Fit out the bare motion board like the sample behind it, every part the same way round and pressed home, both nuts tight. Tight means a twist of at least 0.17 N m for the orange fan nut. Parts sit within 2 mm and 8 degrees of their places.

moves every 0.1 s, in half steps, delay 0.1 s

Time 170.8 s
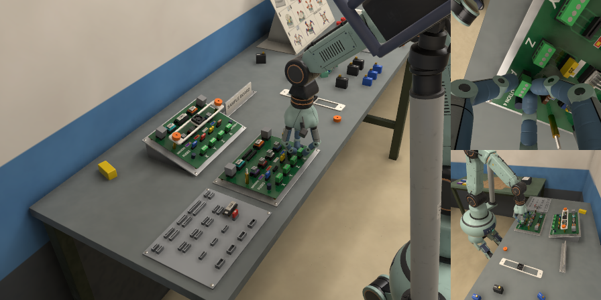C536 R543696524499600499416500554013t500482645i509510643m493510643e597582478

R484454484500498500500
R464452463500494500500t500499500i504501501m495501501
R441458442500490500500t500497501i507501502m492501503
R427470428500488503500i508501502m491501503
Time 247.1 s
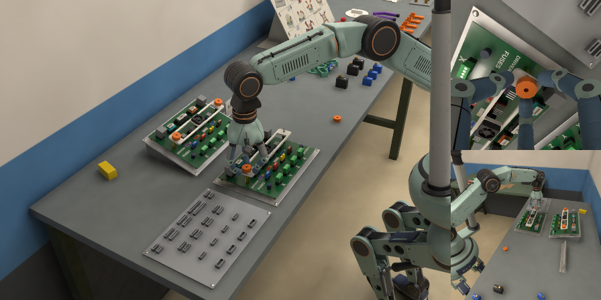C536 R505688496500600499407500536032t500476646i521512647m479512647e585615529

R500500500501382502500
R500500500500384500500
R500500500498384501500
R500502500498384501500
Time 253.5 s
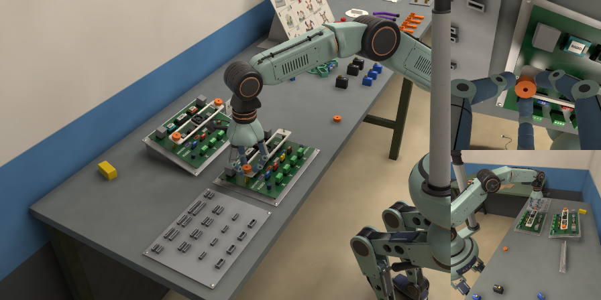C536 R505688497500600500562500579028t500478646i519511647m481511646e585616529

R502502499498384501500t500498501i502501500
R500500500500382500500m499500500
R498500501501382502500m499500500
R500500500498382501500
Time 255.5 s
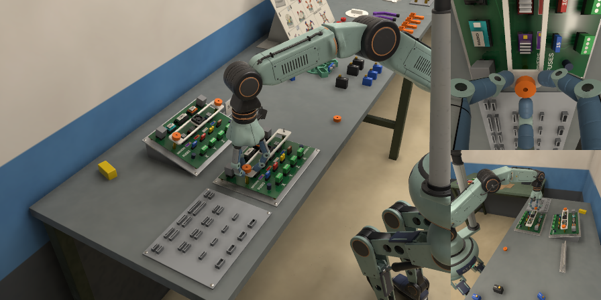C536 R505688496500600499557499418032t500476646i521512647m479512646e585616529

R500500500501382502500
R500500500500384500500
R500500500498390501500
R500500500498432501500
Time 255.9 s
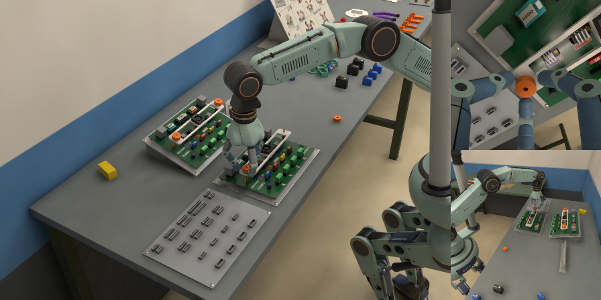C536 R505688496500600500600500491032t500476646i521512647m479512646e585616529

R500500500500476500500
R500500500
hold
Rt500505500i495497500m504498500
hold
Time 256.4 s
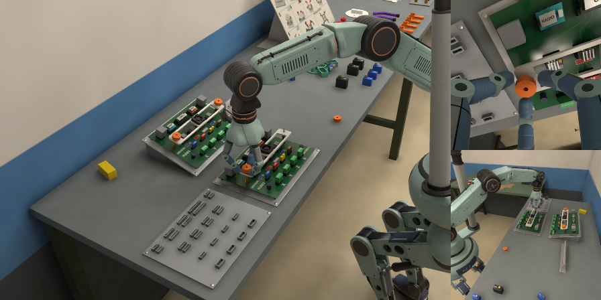C536 R505688496500600500599500512032t500476646i521512647m479512646e585616529

Rt500505500m504498500
R500502500500502500500t500505500i495497500m504498500
R500500500500504500500t500499500i495497500m504498500
R500500500500510500500t500499500i499500500m504498500
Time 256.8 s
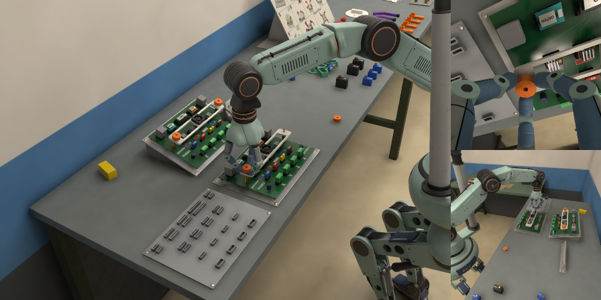C536 R505688497500600500599500511022t500481647i516509647m483510647e585616529

R500502500500522500500t500507497i492496496m506496497
R500502500500558500500t500517492i480489487m518489488
R500500500502596499500t500525487i471484479m527484480
R500500500502612499500t500520490i474486483m524486484
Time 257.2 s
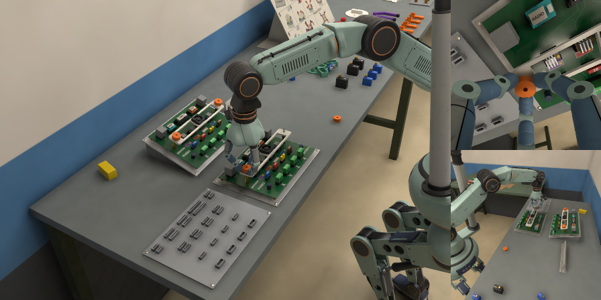C536 R505688497500600499600500497020t500481647i516508647m485509647e585615529

R500500500500616500500t500522488i472485481m526485482
R500498500500618500500t500524486i470483477m528482478
R500498500500616497500t500525485i468483476m529482477
R500500500500618497500
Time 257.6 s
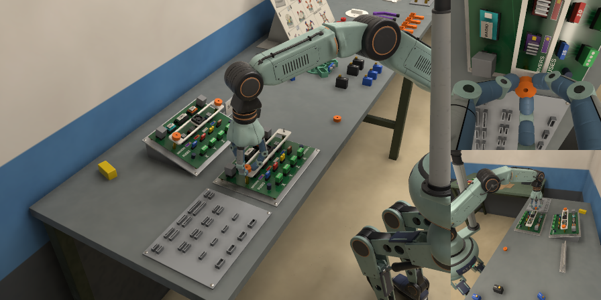C536 R505688497500600500556500417018t500483646i515508646m486509646e585615529

R500500500500616500500
R500498500500616500500
R500498500499616498500
R500498500500616497500
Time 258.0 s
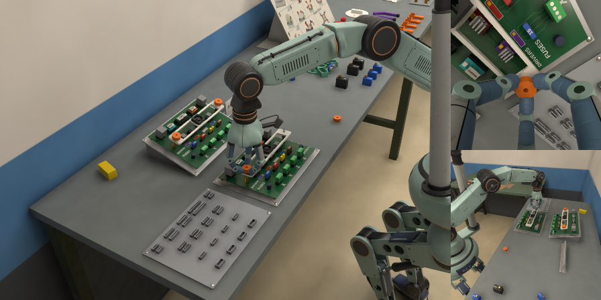C536 R505688497500600500472500404017t500483646i514508646m486509646e585615529

R500498500502618499500
R500498500500616500500
R500498500500616500500
R500498500499616498500
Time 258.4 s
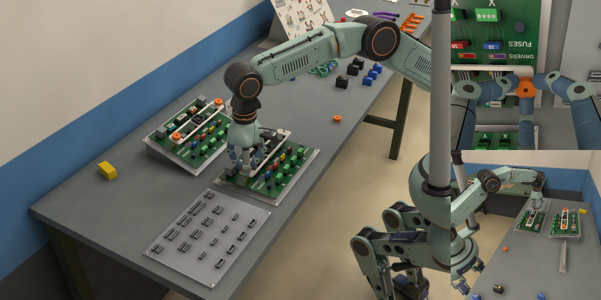C536 R505688496500600500408500461017t500483646i515508646m486509646e585615529

R500498500499618498500
R500498500502618499500
R500498500502618499500
R500498500500616500500
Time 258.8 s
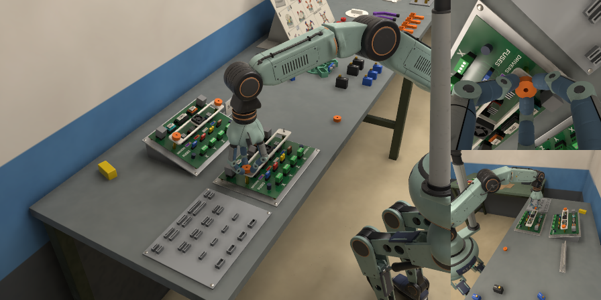C536 R505688496500600500411500546017t500483646i515508646m486509646e585616529

R500498500499616498500
R500498500499614498500
R500498500502616499500
R500498500502618499500
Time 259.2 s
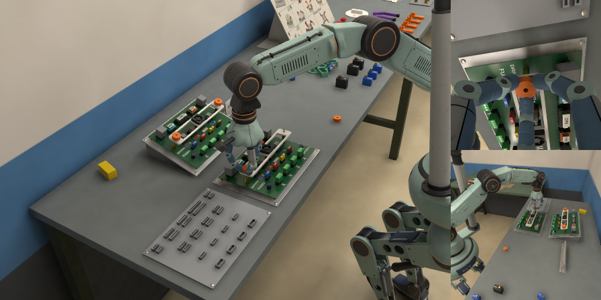C536 R505688496500600499468501595017t500483646i514508646m486509646e585616529

R500498500500616500500
R501498502500616500500
R500498500502608499500i468484476
R500498500500566497500
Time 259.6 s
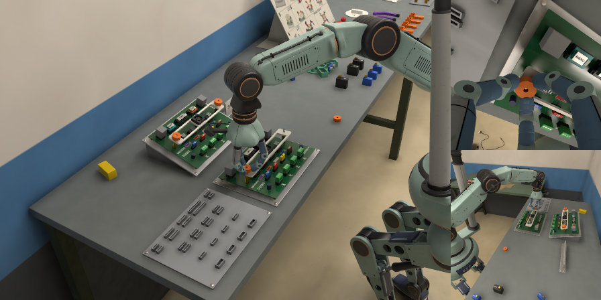C536 R505688497500600500562500579017t500483646i514508646m486509646e585615529

R500498500500524500500
Rt500523487i470485479m527483480
Rt500518491i476488485m522487486
hold
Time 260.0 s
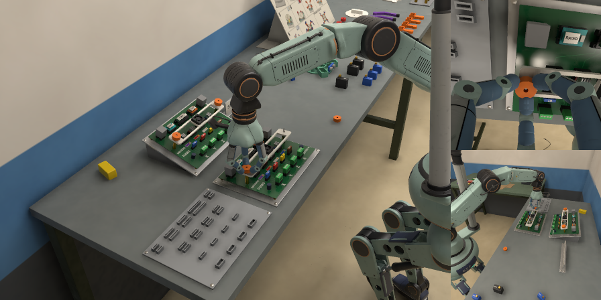C536 R505688497500600500582500557017t500483646i514509646m486509646e585616529

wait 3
R502496499
hold
hold
Rt500514493i481491490m517490490
R500498500500498500500t500505498i493497497m506496497
R500498500500494500500t500499500i501500500m499500500
R500498500500484500500t500497500i503501500m498501500
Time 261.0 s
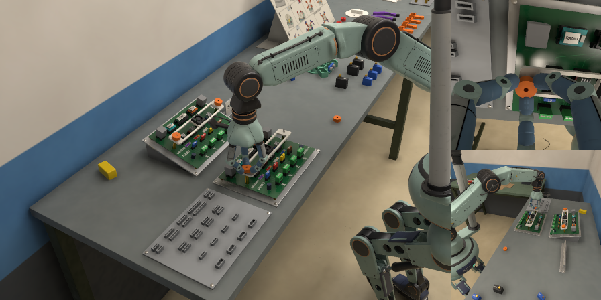C536 R505688497500600500582500557019t500483646i515509647m485510646e585616529

R502498499498446501500t500495500i504502500m496502500
R502500499498406501500t500494500i506503500m495503500
R500500500500388500500t500496500i506502499m496502500
R498500501500382500500i503501499
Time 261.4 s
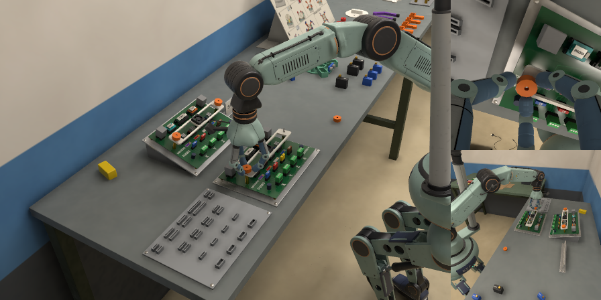C536 R505688496500600500553500585028t500478646i519512647m481511646e585615529

R500500500498384501500
R501500502498382501500i499500500
R500500500501382502500
R500502500501384502500
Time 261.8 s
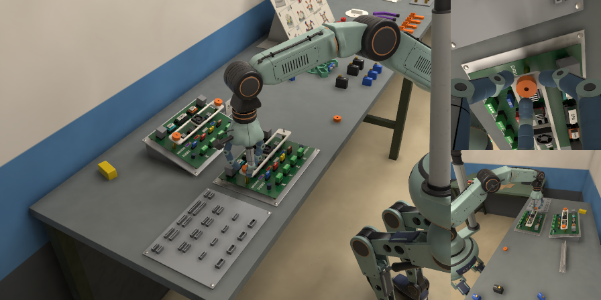C536 R505687496500600499468501595033t500476646i522513646m479512647e585615529

R500502500498382501500
R500500500498382501500
R500498500500382500500
R500500500500382500500
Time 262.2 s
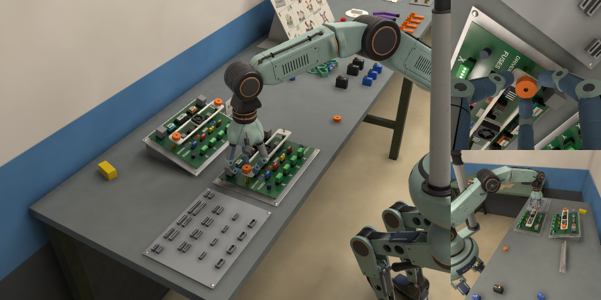C536 R505688496500600499407500536033t500476646i521513646m479512647e585615529

R500500500498382501500
R500500500500384503500
R500500500501384502500
R500500500500382500500
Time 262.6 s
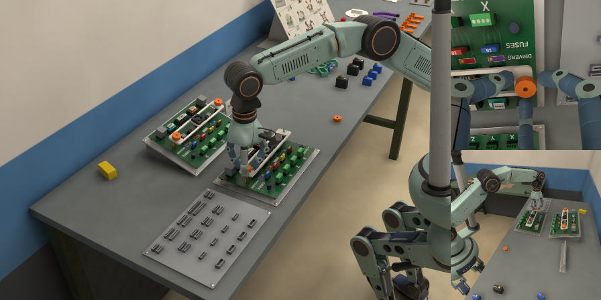C536 R505688496500600499413500450033t500476646i521513646m479512647e585615529

R500500500500382500500
R500500500500384503500
R500500500498384501500
R500500500500382500500
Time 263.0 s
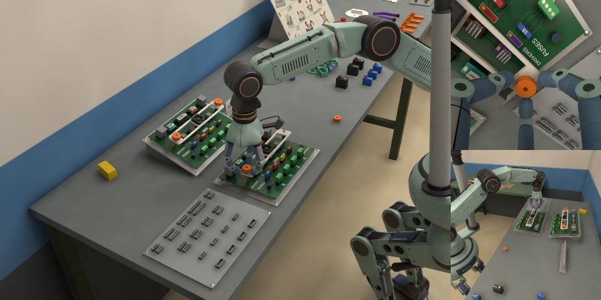C536 R505688496500600500473500404033t500476646i521513646m479512647e585615529

R500500500501384502500
R500500500500384503500
R500500500498382501500
R500500500500384500500
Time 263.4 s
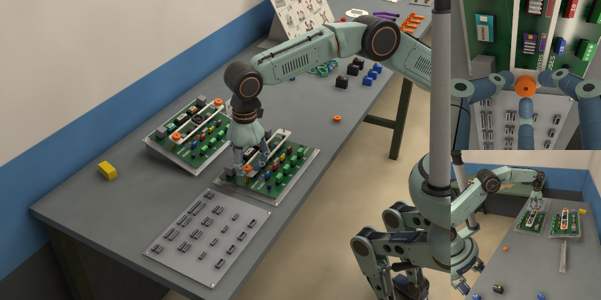C536 R505688496500600500558500418033t500476646i521513646m479512647e585615529

R500500500501384502500
R500500500500390503500
R500500500498432501500
R500500500500478500500
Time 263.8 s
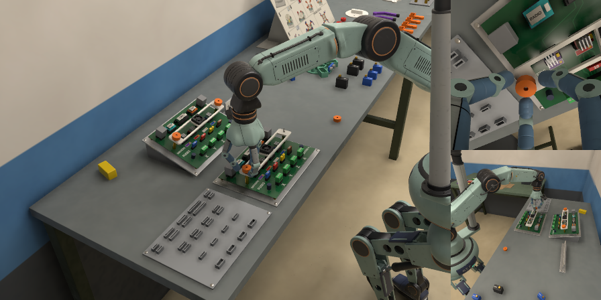C536 R505688496500600500600500502033t500476646i521513646m479512647e585615529

R500500500500496500500
hold
hold
hold
hold
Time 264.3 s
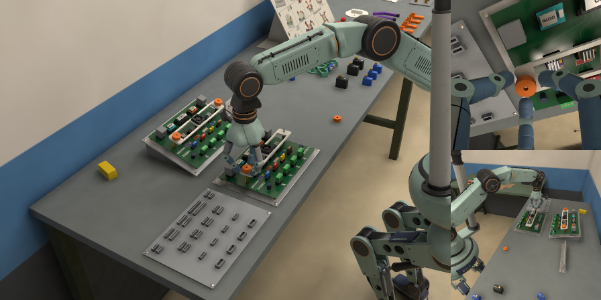C536 R505688496500600500599500513033t500476646i521513646m479512647e585615529

R500502500
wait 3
Rt500504500i497498500m504498500
R500502500500502500500
Rt500504500i496498500m504497500
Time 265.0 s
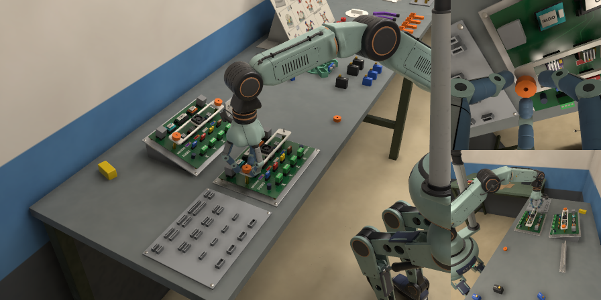C536 R505688496500600500599500512033t500476646i521513646m479512647e585615529

R498500501500504500500t500504500i496498500m504497500
R498500501500510500500t500504500i496498500m504497500
R500500500500522500500t500504500i496497500m504498500
R500500500502558499500t500504498i495497497m506497497
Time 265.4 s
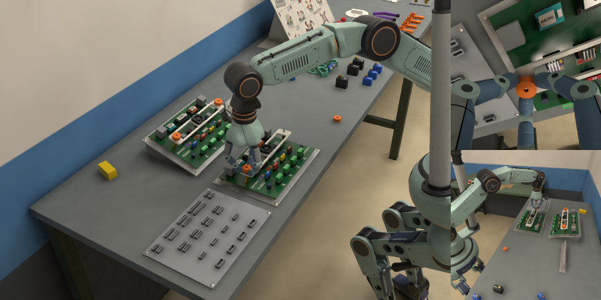C536 R505688497500600500600500508022t500481647i517510647m483510647e585616529

R500500500500596497500t500514493i483490490m518489489
R500502500499612498500t500522487i473485481m527483480
R500500500500616500500t500525485i469483477m530481476
R500498500502616499500
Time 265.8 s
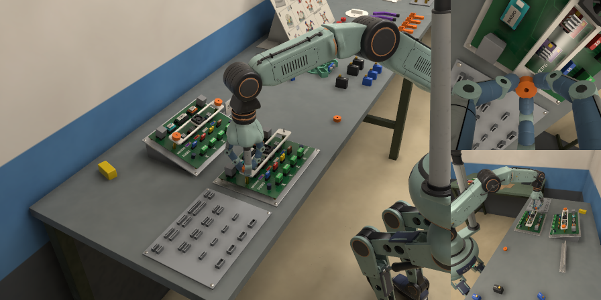C536 R505688496500600499586499449018t500483646i516508646m486509646e585616529

R500498500502618499500m529482477
R500498500500616500500i470484478
R500498500499616498500
R500498500499616498500
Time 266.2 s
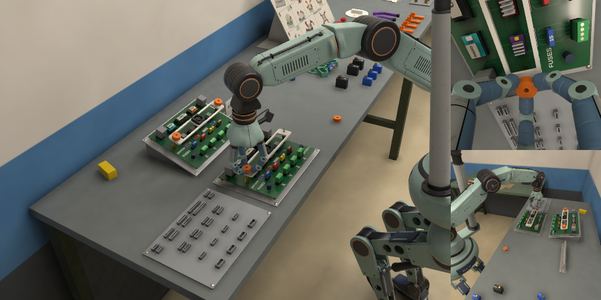C536 R505688497500600500515500401017t500484646i515508646m486509646e585616529

R500498500500618497500
R502498499502616499500
R500498500502616499500
R500498500500616500500
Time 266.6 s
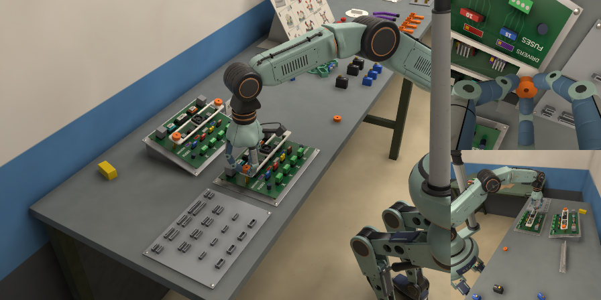C536 R505688497500600500434500425017t500484646i515508646m486509646e585616529

R500498500500616500500
R500498500499616498500
R499498498499616498500
R500498500500616500500i470485478m528481478
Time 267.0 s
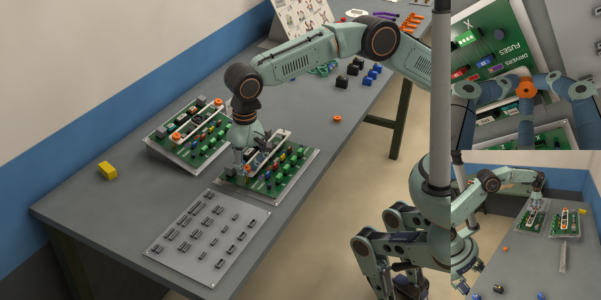C536 R505688497500600500400500503017t500484646i515508646m486509646e585616529

R500498500502616499500
R500498500500616497500
R500498500500616500500
R500498500500618500500
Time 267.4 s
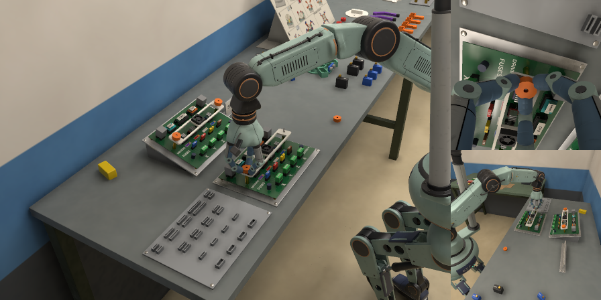C536 R505688496501600500439501579017t500484646i514509645m485508646e585616529

R500498500500616500500
R500498500502618499500
R500498500502616499500
R500498500500614500500i471483479m530483478
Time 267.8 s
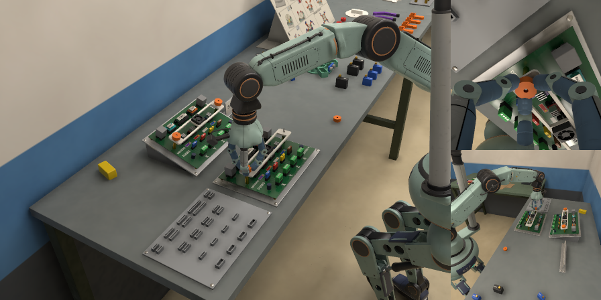C536 R505688496500600500523500597017t500483646i514509645m485507646e585616529

R500498500500608500500
R500498500499568498500
hold
Rt500522488i474484481m527484481
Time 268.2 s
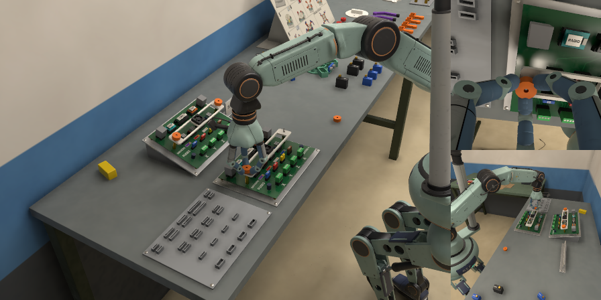C536 R505688496500600499581500558017t500484646i514509645m485508646e585616529

Rt500517491i479487487m522487486
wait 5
Rt500509496i489493494m512493494
R500498500500498500500t500499500i499500500m501500500
R500498500500494500500t500498500i502501500m498501500
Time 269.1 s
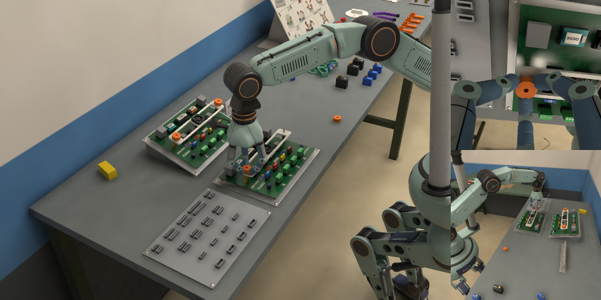C536 R505688496500600499582500558019t500483646i515509646m484508646e585616529

R500498500501484502500t500496500i503502500m497502500
R500498500501446502500t500496499i504502499m497502499
R502500499500406500500t500497500
R500502500500388500500t500498500i502501500m498502500
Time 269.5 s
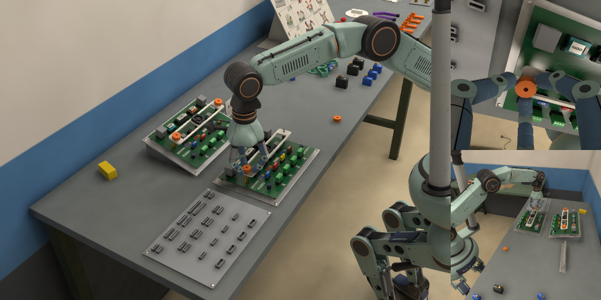C536 R505688497500600500561500579027t500478646i518512646m481510646e585616529

R500500500498384501500t500498501i502500501
R500500500498382501500
R501500502498384501500m499501500
R500500500500386500500i501500500
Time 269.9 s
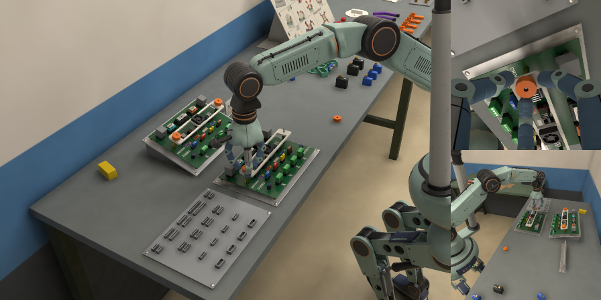C536 R505688496500600500479500598031t500476646i521512646m480512646e585616529

R500500500501384502500
R500500500498384501500
R500500500498384501500
R500500500498382501500
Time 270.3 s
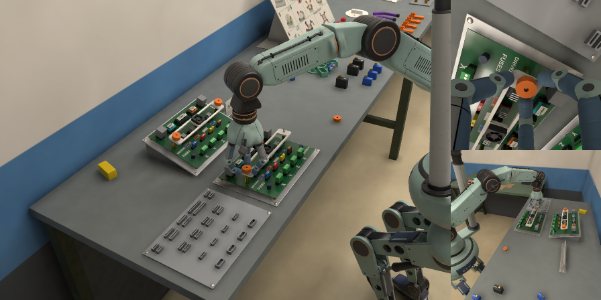C536 R505688496500600499411500546032t500476647i521512646m479512646e585616529

R500500500501382502500
R500498500501384502500
R500500500500384500500
R500500500500382500500
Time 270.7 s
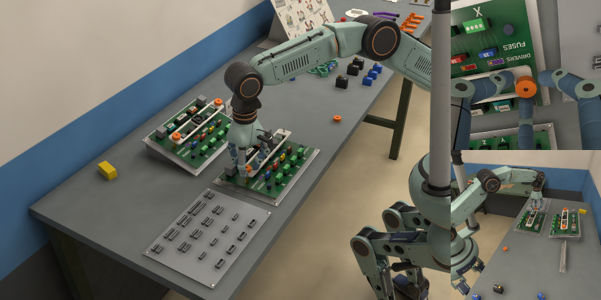C536 R505688496500600500408500461032t500476647i521512646m479512646e585615529

R500500500498384501500
R500500500498382501500
R500500500501382502500
R500500500501384502500
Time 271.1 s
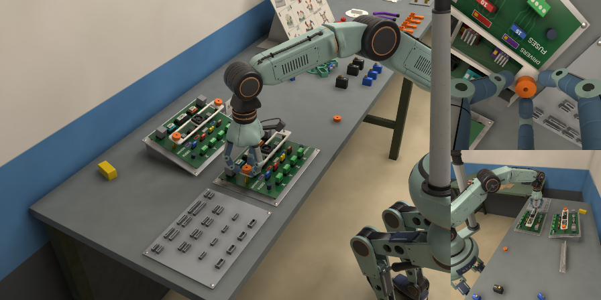C536 R505688497500600499472500404032t500476647i521512646m479512646e585616529

R500500500498384501500
R500500500498382501500
R500500500501382502500
R500500500501384502500
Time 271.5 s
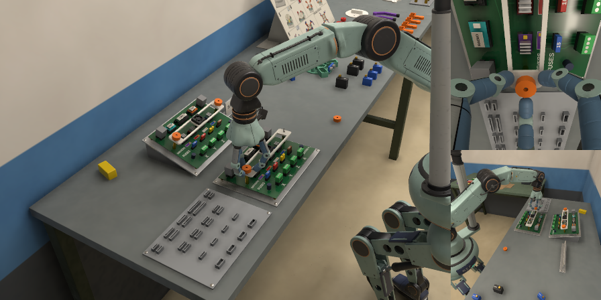C536 R505688497500600499557500418032t500476647i521512646m479512646e585616529

R500500500498384501500
R500500500498382501500
R500500500501392502500
R500500500501432502500
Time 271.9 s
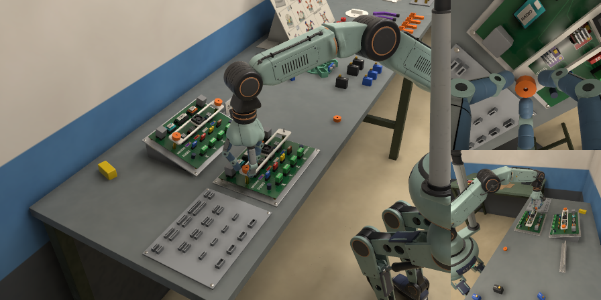C536 R505688497500600500600500490032t500476647i521512646m479512646e585616529

R500500500500476500500
hold
hold
hold
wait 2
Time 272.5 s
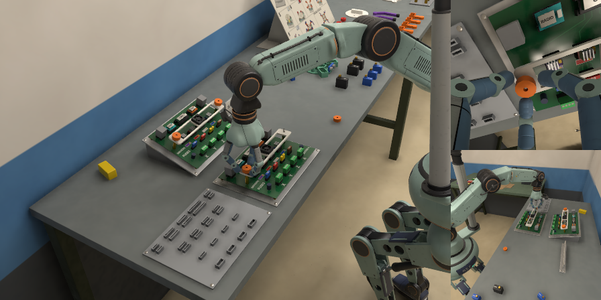C536 R505688497500600500599500511032t500476647i521512646m479512646e585616529

R500502500
hold
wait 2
R500500500500502500500t500505500i496498500m504498500
hold
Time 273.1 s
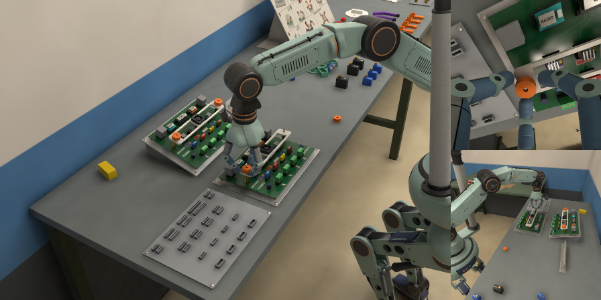C536 R505688497500600500599500510032t500476647i521512646m479512646e585616529

R500500500500502500500t500505500i496498500m504498500
R500500500500504500500t500505500i496498500m504498500
R500500500500510500500t500501500i496498500m504498500
R500500500500522500500i496498500m504497500
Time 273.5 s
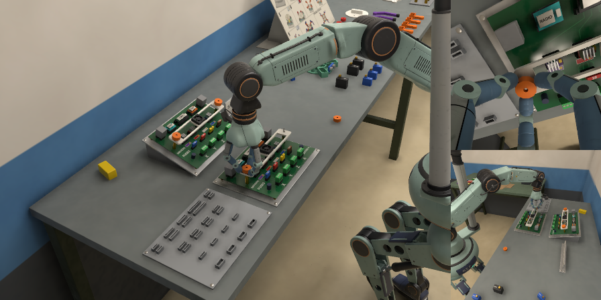C536 R505688497500600500600500507022t500482647i517510647m483510647e585616529

R500500500500558500500t500506497i494497497m506496497
R500500500499596498500t500517492i482490489m517489489
R500500500499612498500t500525486i472484479m527483479
R500500500502614499500t500527484i469483476m529482476
